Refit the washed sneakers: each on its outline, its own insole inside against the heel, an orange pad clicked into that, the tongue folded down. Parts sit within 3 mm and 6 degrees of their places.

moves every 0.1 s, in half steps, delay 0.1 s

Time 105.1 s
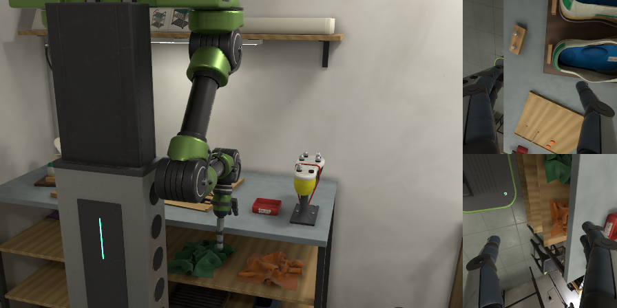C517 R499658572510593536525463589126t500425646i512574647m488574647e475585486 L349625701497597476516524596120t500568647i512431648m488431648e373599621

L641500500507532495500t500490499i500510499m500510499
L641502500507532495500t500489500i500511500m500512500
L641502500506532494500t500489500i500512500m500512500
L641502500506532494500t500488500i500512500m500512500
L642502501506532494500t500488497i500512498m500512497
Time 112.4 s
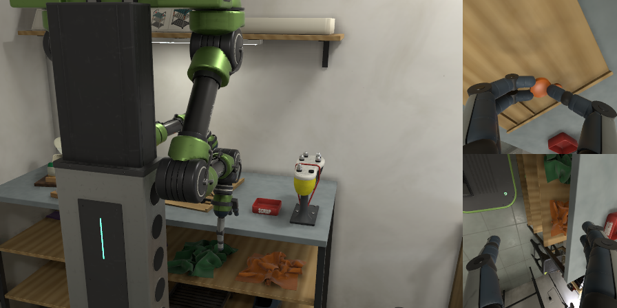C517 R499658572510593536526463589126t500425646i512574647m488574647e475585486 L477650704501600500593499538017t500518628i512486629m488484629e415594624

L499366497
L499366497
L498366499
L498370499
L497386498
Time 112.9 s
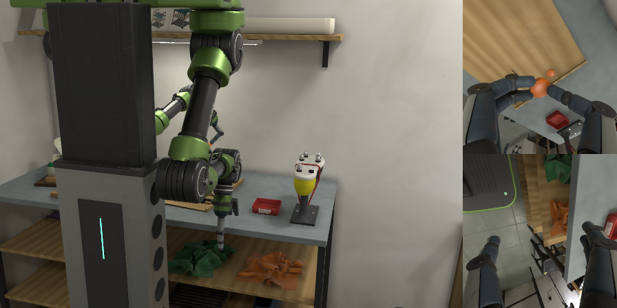C517 R499658572510593536526463589126t500425646i512574647m488574647e475585486 L477623704501600501593499538017t500518628i512485629m488484629e416591626

L498406499
L498440499
L499468497
hold
hold
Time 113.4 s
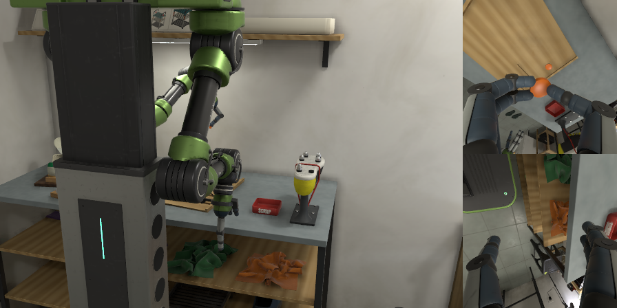C517 R499658572510593536526463589126t500425646i512574647m488574647e475585486 L477606704501600500593499538017t500518628i512485629m488484629e419587631

L498496499
hold
hold
L498500499t500485490m500509497
R498508499e500510500 L498508499e500508500
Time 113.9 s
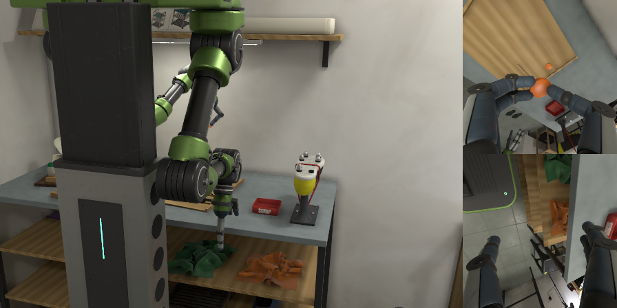C517 R499658572510593536526463589126t500425646i512574647m488574647e475585486 L477605704500600500593500538017t500518628i512485629m488484629e419587631

R498522499e500524500 L499522497e500524500
R498542499e500542500 L498540496e500540500
R498558499e501552503 L499558497e499552497
R498564499e501556503 L498564499e499556497
R498562499e501556503 L498562499e498556499
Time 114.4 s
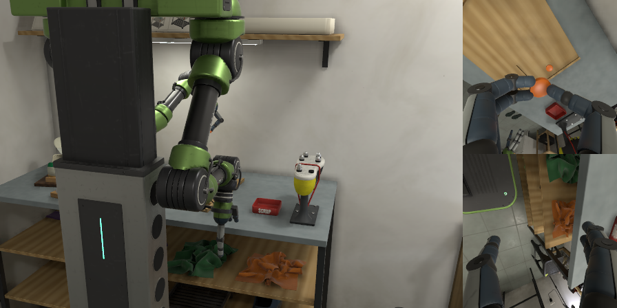C517 R499665572510593536526463589126t500425646i512574647m488574647e475590486 L477613704500600500593500538017t500518628i512485629m488484629e419592631

R499556497e500556500 L498554499e500554500
R499554497e500556500 L498554499e500554500
R499554497e500556500 L499552497e500554500
R499550497e500556500 L499550497e502554501
R498540499e498554499 L499538497e502550504
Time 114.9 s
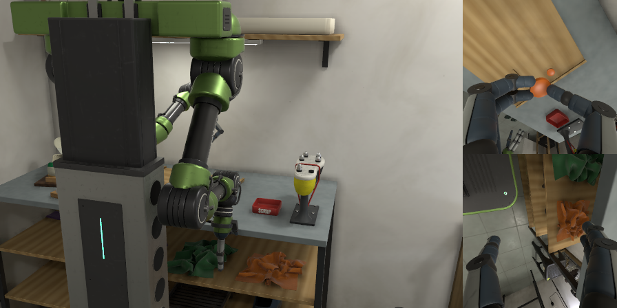C517 R499676572510593536526463589126t500425646i512574647m488574647e475601486 L477623704500600500593500538017t500518628i512485629m488484629e419603630

L498522499
hold
hold
hold
L492500498
L467500502499494502500
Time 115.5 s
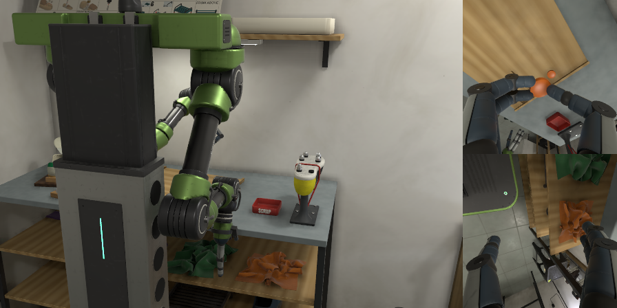C517 R499681572510593536526463589126t500425646i512574647m488574647e475608486 L477628704501600500593499538017t500518628i512485629m488484629e419610631

L433500508496486502500
L398498513496476502500
L373500517495470504500
L361500517495468504500
L356498518495468504500
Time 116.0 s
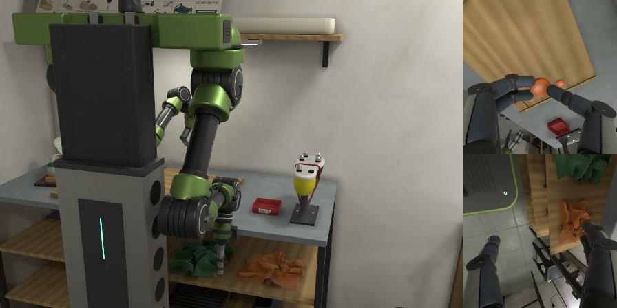C517 R499681572510593536526463589126t500425646i512574647m488574647e475608486 L460628706499600498587502549017t500518628i512485629m488484629e413613630

L356500518494466506500
L356498518494466506500
L357500517493466505500
L356500518493468505500
L356498518494466506500
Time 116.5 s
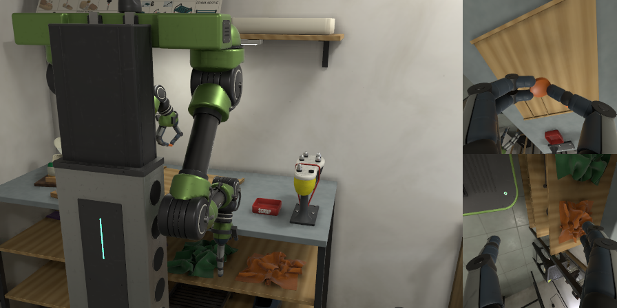C517 R499681572510593536526463589126t500425646i512574647m488574647e475608486 L431629710497600493573507568017t500518628i512485629m488484629e402616631

L356498518494466506500
L354498517495466504500
L356500518495468504500
L356500518495468504500
L357498517494466506500
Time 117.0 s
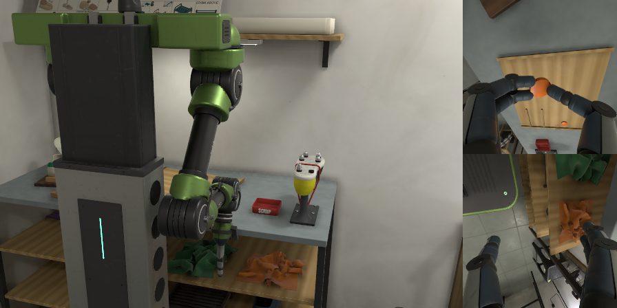C517 R499681572510593536526463589126t500425646i512574647m488574647e475608486 L405629714497599489557511582017t500518628i512485629m488484629e391616633

R501500498 L357498517494466506500
L357498517494466506500
L356498518494468506500
L356498518494468506500
L357500517494466506500
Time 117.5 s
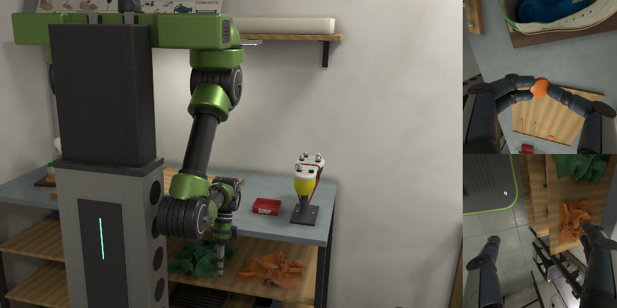C517 R499681572510593536526463589126t500425646i512574647m488574647e475608486 L375629719497599484536516592017t500518628i512485629m488484629e380613637

L358504518497466505500
L371528516497470505500
L390552511497474505500
L427566507t500484489m500509498
L460566502
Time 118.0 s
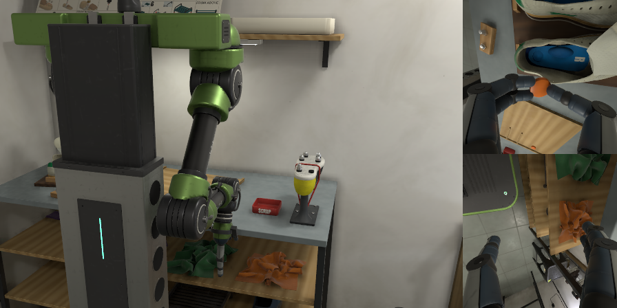C517 R499681572510593536525463589126t500425646i512574647m488574647e475608486 L346634723498598479512521597017t500518628i512485629m488484629e369607640

L484548500
hold
hold
hold
hold
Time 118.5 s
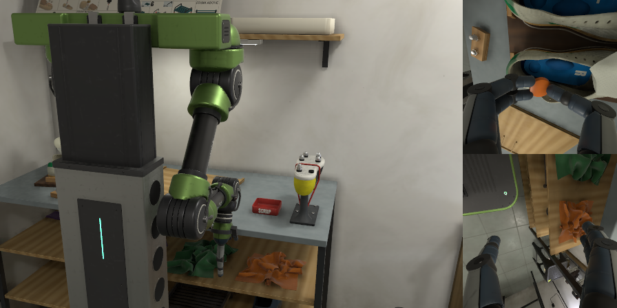C517 R499681572510593536525463589126t500425646i512574647m488574647e475608486 L343642723498598479510521597017t500518628i512485629m488484630e367608639

hold
hold
L504498498
hold
L504496498
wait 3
L503518495496498500500
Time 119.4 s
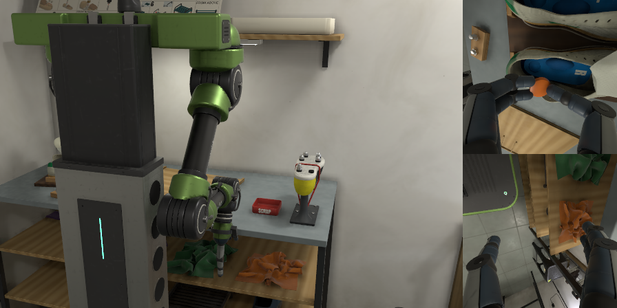C517 R499681572510593536525463589126t500425646i512574647m488574647e475608486 L343642723497598479510521597017t500518628i512485629m488484630e367608639

L502538492491498499500
L502562489486498501500
L502576489486498501500m500510496
L502574489487498502500
L502564489
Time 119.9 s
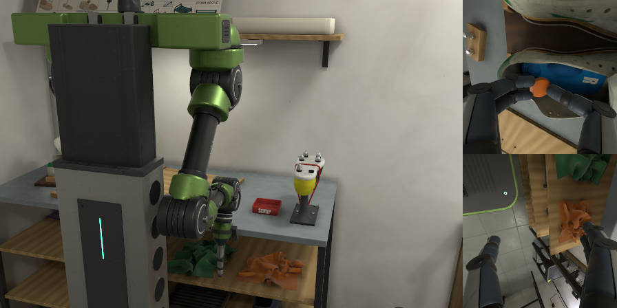C517 R499681572510593536525463589126t500425646i512574647m488574647e475608486 L343650722498596473509527596017t500518628i512485629m488484630e368608639

L500550488
L499542490
L501528491500500500500
Lt500488492i500507497m500507497
Lt500496498i500503499m500503499
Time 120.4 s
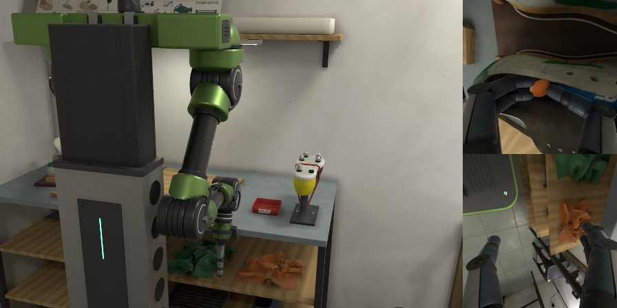C517 R499681572510593536525463589126t500425646i512574647m488574647e475608486 L343661720497595469508531595017t500518628i512485629m488484630e368609638

Lt500501500i500499500m500499500
Lt500502500i500498500m500498500
Lt500503500i500496500m500497500
Lt500505500i500495500m500496500
Lt500506501i500492501m500494501
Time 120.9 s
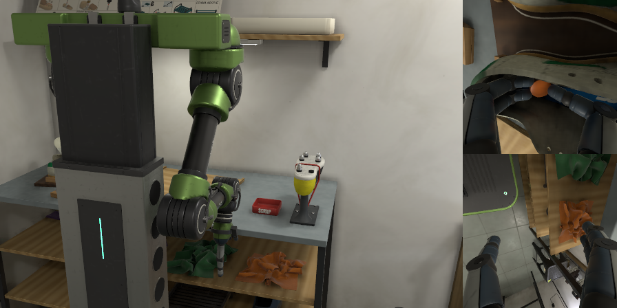C517 R499681572510593536525463589126t500425646i512574647m488574647e475608486 L343662720498595469509531595022t500520628i512483629m488481630e368609638

Lt500506502i500494501
Lt500502502
Lt500501501m500499500
hold
hold
Lt500501501
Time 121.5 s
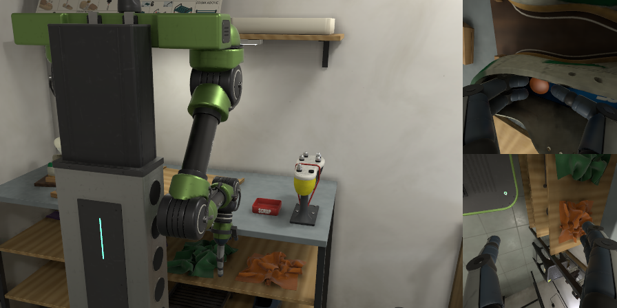C517 R499681572510593536525463589126t500425646i512574647m488574647e475608486 L343662720497595469509531595032t500525629i512476630m488476631e368609638

hold
L499500497
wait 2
L498492499497500501500
L499486502496500500500
L500482507487500502500
L503482511478500501500
L505484515476500502500
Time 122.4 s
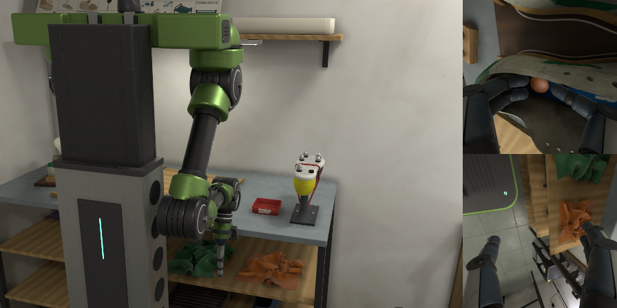C517 R499681572510593536525463589126t500425646i512574647m488574647e475608486 L343661720497594467509533594032t500525630i512476630m488476631e368608640

L505486512476500502500t500500499
L503490506483500502500
L502492504490500501500
hold
L501496498t500496500i500504500m500504500
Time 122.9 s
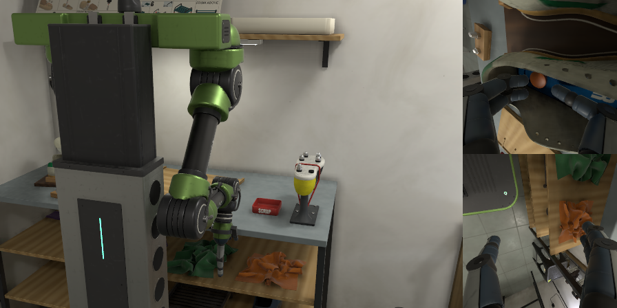C517 R499681572510593536525463589126t500425646i512574647m488574647e475608486 L343659723496588453508547588032t500525629i512476630m488476631e367597650

Lt500488500i500512500m500512500
hold
Lt500498499i500501499m500502499
Lt500493496i500506497m500506497
Lt500498499i500501499m500502499
